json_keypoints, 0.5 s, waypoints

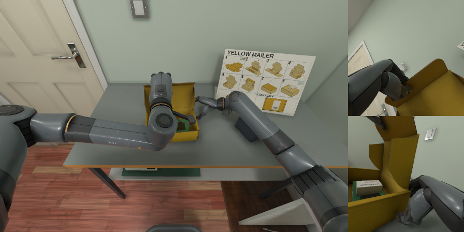R 630 -96 45, -4 58 -81, 69 61 40, 54, tips 17 12 123, 27 82 125, 6 82 124, -16 82 121. L 573 36 254, 85 9 -53, -53 -4 -85, 0, tips 17 -38 123, 24 -51 125, 6 -51 125, -13 -51 121. Base. Head 0 47. Camera 128 0 554, 68 0 -73, 0 -100 0
{"right": {"points": [634.7, -166.4, 142.4, 604.4, -118.7, 30.3, 655.0, -73.9, 60.0], "thumb": [17.0, 11.7, 123.5], "index": [26.8, 82.3, 124.6], "middle": [5.6, 81.7, 124.4], "ring": [-15.7, 82.1, 121.4]}, "left": {"points": [471.6, 25.2, 317.5, 567.8, 35.3, 245.8, 578.3, 36.1, 262.8], "thumb": [16.5, -37.6, 123.0], "index": [23.8, -50.6, 125.0], "middle": [5.6, -50.9, 124.6], "ring": [-12.9, -51.1, 121.3]}, "base": [0.0, 0.0, 0.000], "head": [0.000, 0.820]}

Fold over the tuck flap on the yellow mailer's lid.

{"right": {"points": [636.1, -166.7, 140.9, 605.5, -118.9, 28.9, 656.1, -74.2, 58.5], "thumb": [16.9, 11.9, 123.5], "index": [26.7, 82.7, 123.8], "middle": [5.6, 81.8, 124.4], "ring": [-16.0, 82.3, 121.4]}, "left": {"points": [456.4, 22.1, 271.7, 563.6, 33.7, 218.1, 571.0, 34.2, 236.7], "thumb": [22.0, -67.4, 108.8], "index": [22.3, -31.7, 115.7], "middle": [5.6, -40.6, 119.3], "ring": [-11.9, -44.0, 117.8]}}
